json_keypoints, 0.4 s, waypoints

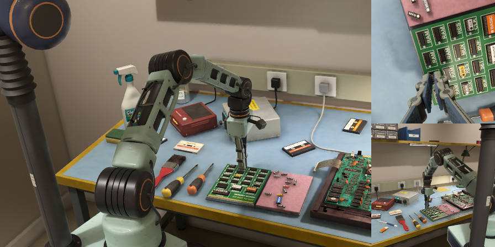R 637 109 862, -1 0 -100, -96 -27 1, 7. Base. Camera -585 -769 1815, 65 60 -46, 63 -77 -10
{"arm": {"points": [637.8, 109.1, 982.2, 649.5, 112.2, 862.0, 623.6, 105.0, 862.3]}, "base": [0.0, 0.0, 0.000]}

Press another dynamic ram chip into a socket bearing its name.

{"arm": {"points": [637.5, 108.7, 960.6, 646.6, 111.5, 840.5, 626.4, 105.7, 840.7]}, "base": [-1.2, 0.5, 0.000]}
